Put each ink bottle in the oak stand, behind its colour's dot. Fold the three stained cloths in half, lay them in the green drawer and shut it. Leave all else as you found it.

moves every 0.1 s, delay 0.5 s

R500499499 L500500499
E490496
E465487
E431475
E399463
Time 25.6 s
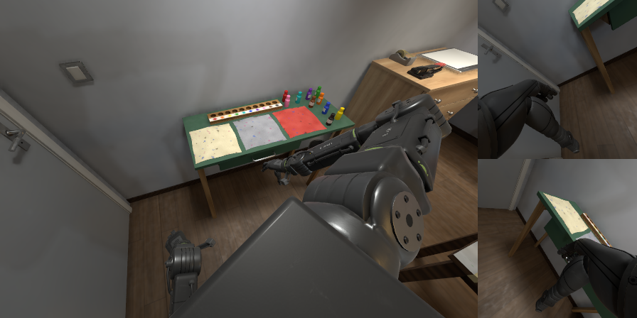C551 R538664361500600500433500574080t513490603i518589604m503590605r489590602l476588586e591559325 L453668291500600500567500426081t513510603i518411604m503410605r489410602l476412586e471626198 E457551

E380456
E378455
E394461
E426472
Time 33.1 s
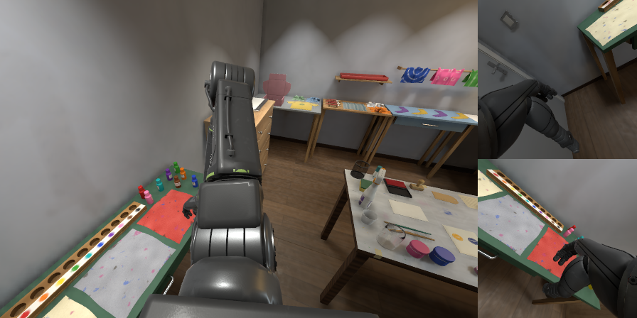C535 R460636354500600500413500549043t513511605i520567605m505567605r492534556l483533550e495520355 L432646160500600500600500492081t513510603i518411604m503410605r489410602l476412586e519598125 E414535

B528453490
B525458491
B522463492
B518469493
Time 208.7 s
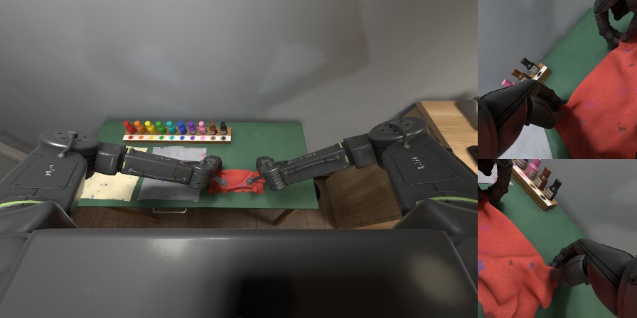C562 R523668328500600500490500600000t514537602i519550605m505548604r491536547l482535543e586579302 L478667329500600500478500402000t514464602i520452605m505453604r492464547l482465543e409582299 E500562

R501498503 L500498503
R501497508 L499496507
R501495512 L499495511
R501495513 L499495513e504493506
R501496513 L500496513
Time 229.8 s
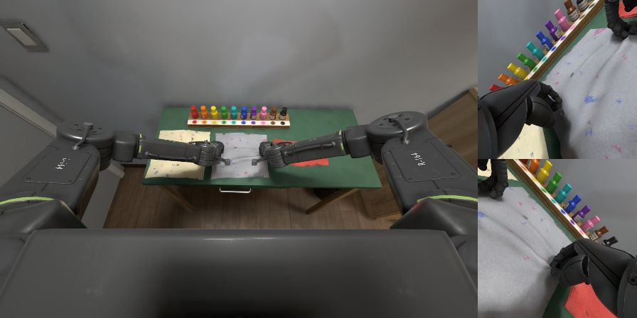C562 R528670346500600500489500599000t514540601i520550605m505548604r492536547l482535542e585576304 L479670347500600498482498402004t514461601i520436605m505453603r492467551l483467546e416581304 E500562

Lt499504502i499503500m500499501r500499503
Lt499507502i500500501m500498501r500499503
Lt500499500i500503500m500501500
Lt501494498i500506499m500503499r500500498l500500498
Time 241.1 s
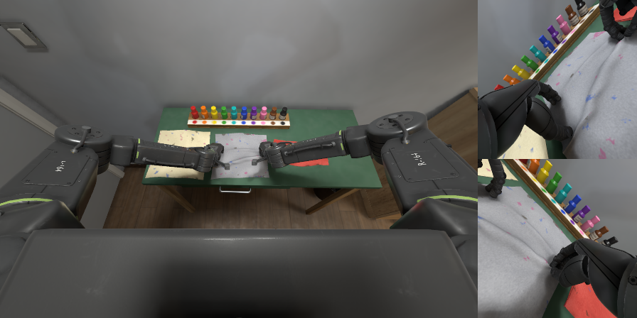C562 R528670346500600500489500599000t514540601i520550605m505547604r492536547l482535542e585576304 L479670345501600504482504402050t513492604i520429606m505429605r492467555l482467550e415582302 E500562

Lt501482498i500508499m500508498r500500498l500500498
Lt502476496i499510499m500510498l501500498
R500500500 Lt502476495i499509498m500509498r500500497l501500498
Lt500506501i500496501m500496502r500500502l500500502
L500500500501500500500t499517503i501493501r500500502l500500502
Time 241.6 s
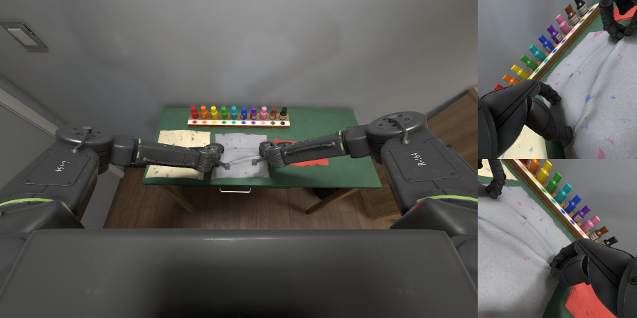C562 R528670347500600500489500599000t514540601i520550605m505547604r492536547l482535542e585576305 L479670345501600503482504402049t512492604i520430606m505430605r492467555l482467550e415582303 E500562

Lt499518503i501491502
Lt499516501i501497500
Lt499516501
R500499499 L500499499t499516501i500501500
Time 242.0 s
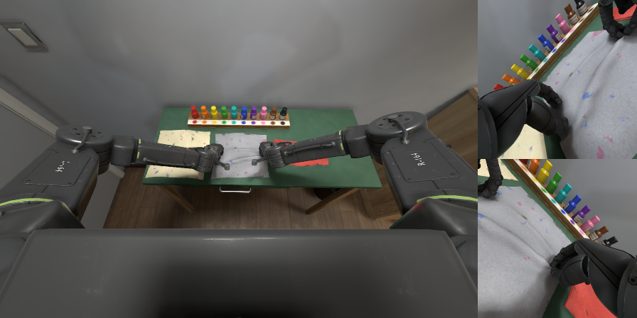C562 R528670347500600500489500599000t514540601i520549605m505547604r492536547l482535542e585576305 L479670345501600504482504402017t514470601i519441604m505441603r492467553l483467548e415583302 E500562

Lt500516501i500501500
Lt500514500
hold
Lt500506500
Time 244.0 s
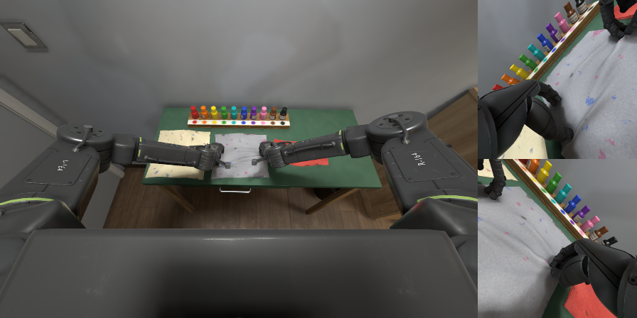C562 R528670347500600500489500599000t514540601i520549605m505547604r492536547l482535542e585576305 L479670346500600502482502402050t513494604i520432606m505432605r492467555l482467550e416582303 E500562

L500500499t499501501r500500498l501500498
Lt499505502i500503500m500501501r500500498l500500498
Lt499506502i500502501r500500498
Lm501500501
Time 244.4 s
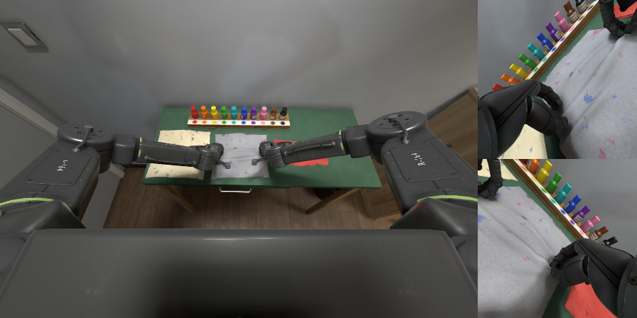C562 R528670347500600500489500599000t514540601i520549605m505547604r492536547l482535542e585576304 L479670346500600502482502402013t514470601i519444604m505446603r492467552l482467547e416582303 E500562

Lt499505501i500499500m501497501r499500501l500500501
L500501499t499508501i501495500m500493501l500501502
Lt499509501i501493500m500491501r500499504l500500503
Lt499510502i501493501l500500503
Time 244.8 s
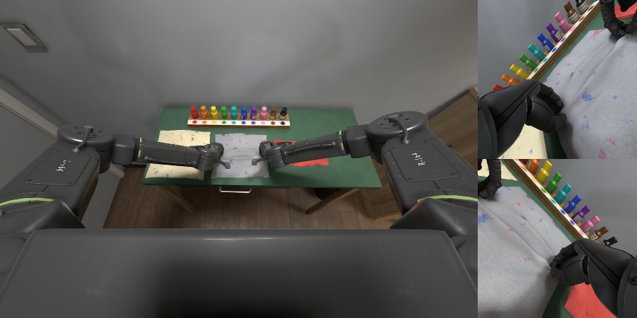C562 R528669346500600500489500599000t514540601i520549605m505547604r492536547l482535542e585576304 L479670346500600502482502402012t513471603i519446605m505448604r492467550l483467545e416582303 E500562

Lt500510502i500494501m500494501r500499503
Lt500510502i500496501m500496501r500500502
Lt500511501i500497500l500500501
Lt500505501i500502500m500502500r500500501l500500501
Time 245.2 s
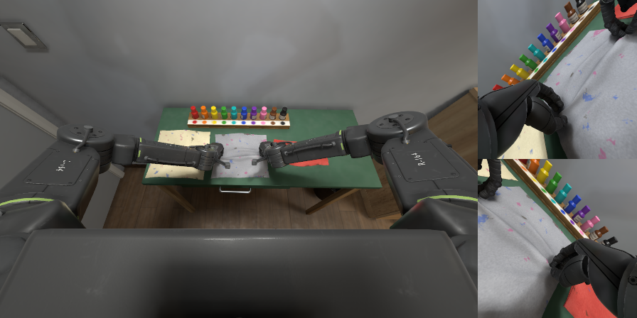C562 R528670346500600500489500599000t514540601i520549605m505547604r492536547l482535542e585576304 L479670346500600502482502402020t513475603i520443605m505443604r492467552l482468547e416582303 E500562

Lt500495499i500504499m500503499
Lt501486497i499508498m500507498r500500498l500499498
Lt502479494i499511498m500510497l501500498
Lr500500497l501500498
Lt501493498m500504499l501500498
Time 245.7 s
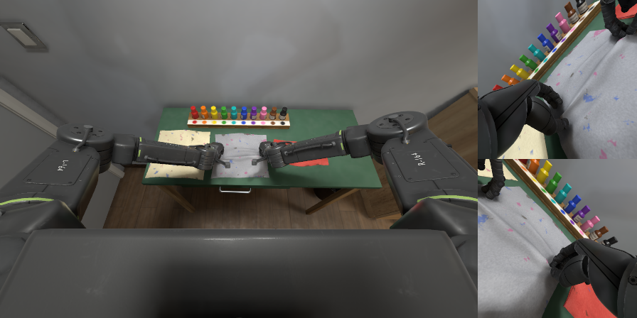C562 R528670346500600500489500599000t514540601i520549605m505547604r492536547l482535542e585576304 L479670346500600502482502402028t513479604i520438605m505438605r492466555l482467549e416582303 E500562

Lt500502502i500503500m500500501r500500498
Lt499505503i500501500
Lt498514505i501497501m500496503r500500504l500500504
L500501499i501499501m500499502l500500504
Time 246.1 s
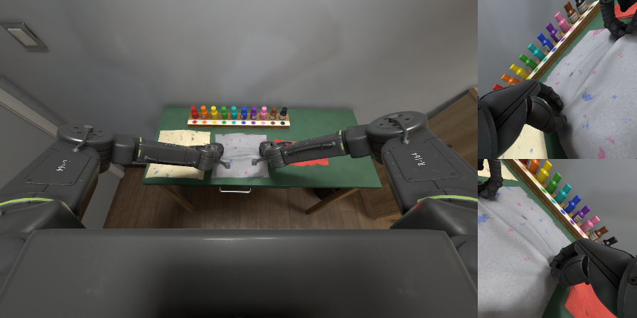C562 R528669347500600500489500599000t514540601i520549605m505547604r492536547l482535542e585576305 L479670346500600502482502402005t514464600i519446604m505447603r492466553l482467548e416582303 E500562

Lt499507502i501498501m500499501
Lt500503501i500499501
Lt501494498i499502499m500503499r500500499l500500499
L500501499t501486495i499506498m500507497r500500497l500500498
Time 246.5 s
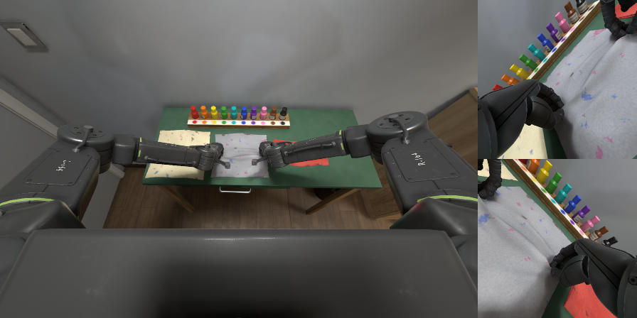C562 R528669346500600500489500599000t514540601i520549605m505547604r492536547l482535542e585576304 L479670346500600502482502402003t514463601i519447604m505448603r492466551l483467546e416582303 E500562

Lt502481492i499508497m500509496
Lt501487494r500500498l500500498
L500500499i499507498r499500498l500500498
Lm499506498r499500498
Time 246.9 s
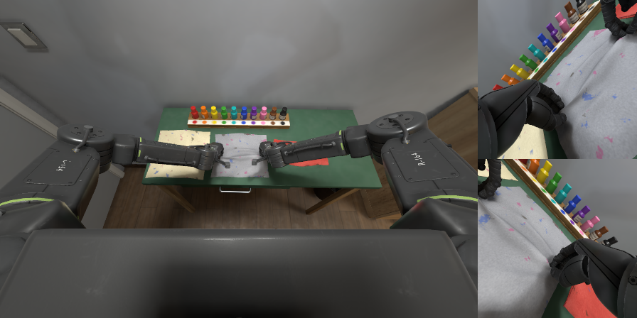C562 R528670347500600500489500599000t514540601i520549605m505547604r492536547l482535542e585576305 L479670346500600502482502402008t513469603i520448605m505448604r492466555l482467550e416582303 E500562

Lt501489495r500500498l501500498
Li499508498r500500498
Lm500506497r500500498l500499498
Lt501489495r500500498l500500498
Lt501488495i499508497m500507497r500499498l500500498
Ll500499499
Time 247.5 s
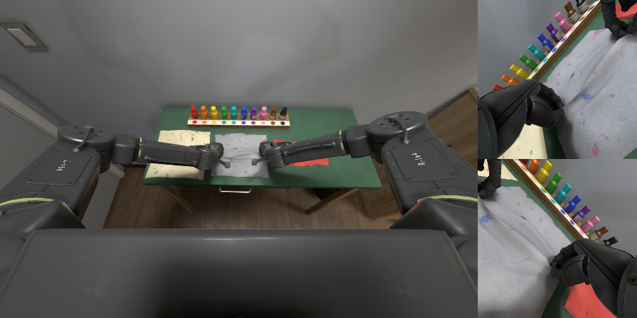C562 R528669346500600500489500599000t514540601i520549605m505547604r492536547l482535542e585576304 L479670346500600502482502402000t514460601i519450604m505452603r492466551l482467546e416582303 E500562

Li499509497
Lt501488494r500499499
R500496499 L500497499l500499499
R500491499 L500492499
R500485499 L500485499r499499499
R500480498 L500479498499500500500
R500477497 L500476498
R500476497 L500475498e494483505
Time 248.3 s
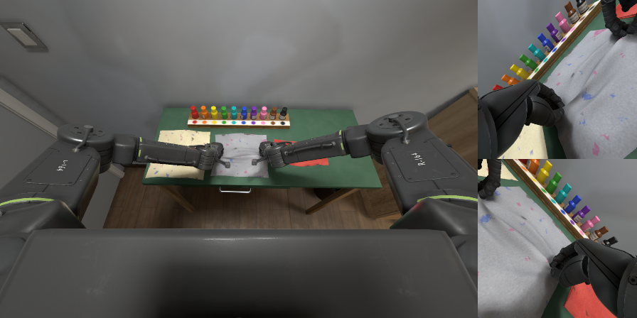C562 R528669346500600500489500599000t514540601i520549605m505547604r492536547l482535542e585576304 L479670346500600502482502402000t515460601i520450605m505452604r492465547l482465543e416582303 E500562

R500476497 L500476497
R501477496e506484502 L499476496499499500500
R500477493e506483502 L500476493
R500477492 L499476491
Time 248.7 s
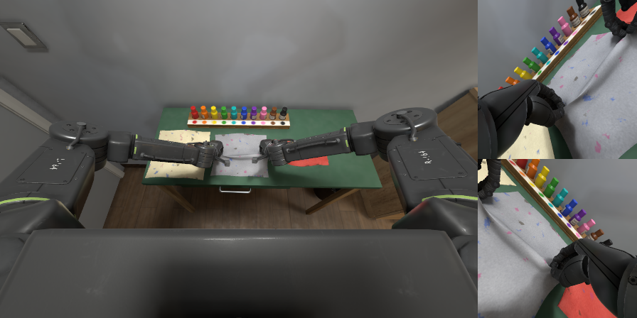C562 R528663346500600500489500599000t514540601i520549605m505547604r492536547l482535542e587573304 L479664346500600502482502402000t515460601i520450605m505452604r491464547l482465542e414579303 E500562

R500477489 L500476489m499507497
R500476487 L500476487
R500476484 L500476485
R501477482500499500500 L499477483
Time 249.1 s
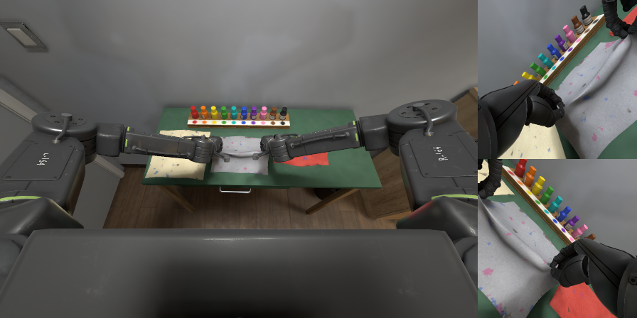C562 R528655345500600500489500599000t514540601i520549605m505547604r492536547l482535542e590567305 L479655345500600501483501401000t515460601i520450605m505452604r491464547l482465542e411573304 E500562

R500478479 L499478481e494489499
R500479478 L499479479500499500500t500488494
R500480477e507490497 L499481478i498509497
R500481478e506489498 L499481478
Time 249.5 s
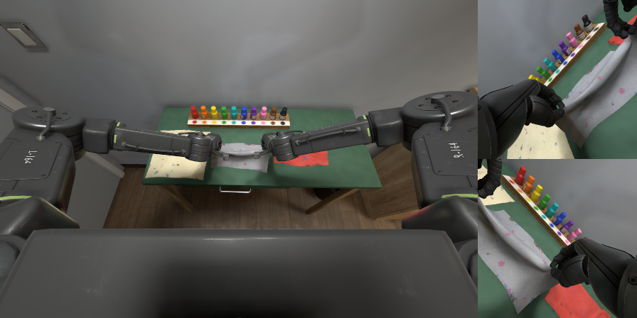C562 R528647341500600500489500599000t514540601i520549605m505547603r492536547l482535542e594563304 L479647341500600501483501401000t515460601i520450605m504454603r491464547l482465542e407569304 E500562

R500482479500499500500 L499482479
R500484481 L500483481t501487494
R500486484 L500486484499499500500
R500489487 L500489488m501506497
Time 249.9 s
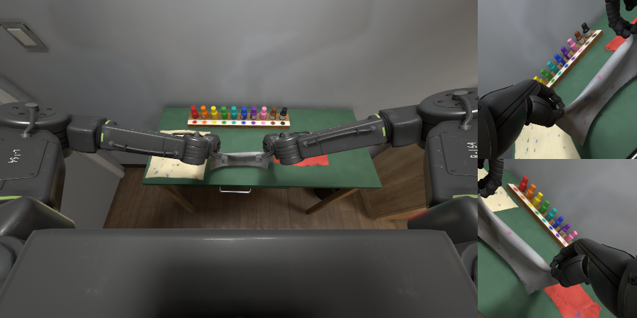C562 R528639334500600500488500599000t514540601i520549605m505547603r492536547l482535542e597559302 L478640334500600501484501401000t515460601i520450605m504454603r491464547l482465542e404566303 E500562

R500493491 L500493492i499510496
hold
Li498510496
Lm499507497
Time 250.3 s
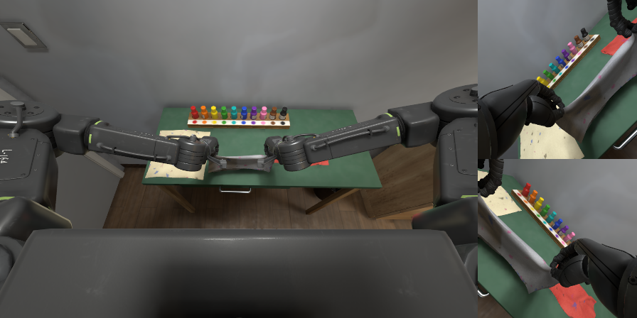C562 R528633327500600500488500599000t514540601i520549605m505547603r492536547l482535542e599556301 L478634328501600501484501401000t514459601i520450605m504454603r491464547l482465542e402564302 E500562

hold
hold
hold
hold
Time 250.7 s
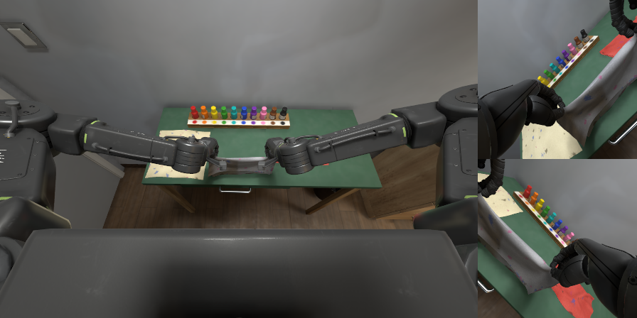C562 R528632325500600500488500599000t514540601i520549605m505547603r492536547l482535542e600556301 L478632326500600500485500401000t515459601i521450605m506454603r491464547l482465542e402564302 E500562

hold
hold
hold
hold
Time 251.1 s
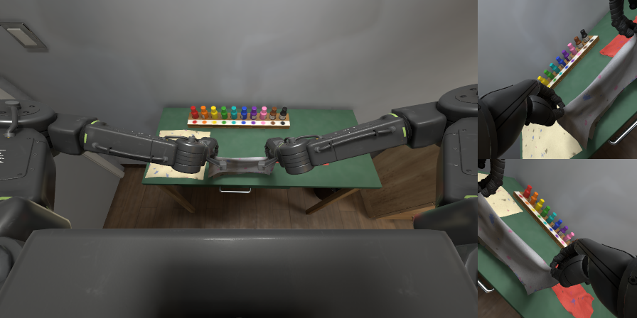C562 R528632325500600500488500599000t514540601i520549605m505547603r492536547l482535542e600556301 L478632326500600500485500401000t515459601i520450605m505454603r491464547l482465542e402564302 E500562

hold
hold
hold
hold
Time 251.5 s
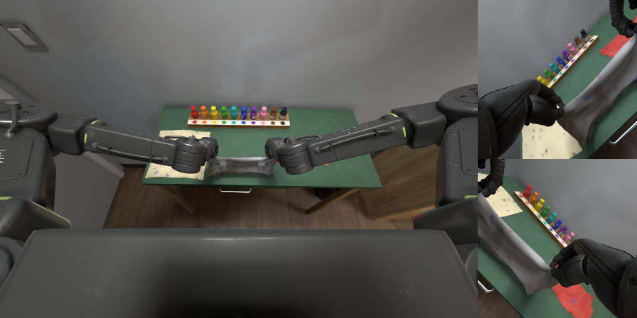C562 R528632325500600500488500599000t514540601i520549605m505547603r492536547l482535542e600556301 L478632326500600500485500401000t515459601i520450605m505454603r491464547l482465542e402564302 E500562

hold
hold
hold
hold
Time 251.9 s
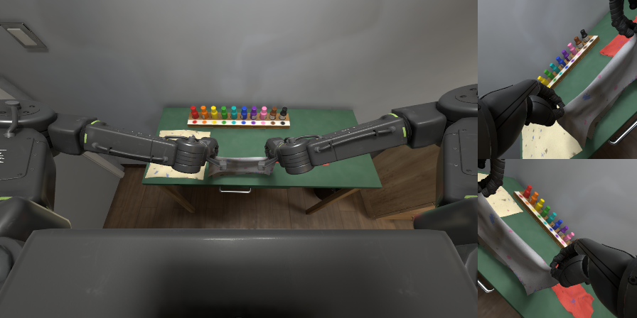C562 R528632325500600500488500599000t514540601i520549605m505547603r492536547l482535542e600556301 L478632326500600500485500401000t515459601i520450605m505454603r491464547l482465542e402564302 E500562

hold
R500504500 L500505500
R500509501 L500510501
R500514503 L500514503
R500515504 L500515504
R500516507 L499515506e505504502
